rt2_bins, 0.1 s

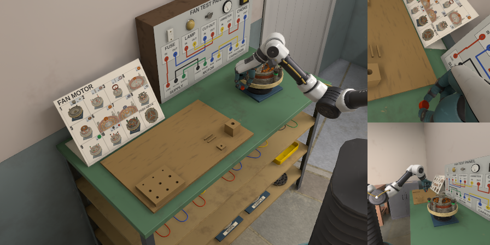R 589 -322 158, 3 2 -100, 92 40 4, 4, tips 15 34 124, 15 61 125, 7 45 63, -10 43 56, -22 42 51. Base. Camera 217 901 1098, 35 -65 -67, -90 -44 -4

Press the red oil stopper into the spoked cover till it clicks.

0 127 111 134 128 129 116 254 128 128 128 128 128 128 128 128 128 128 128 128 128 128 128 128 128 128
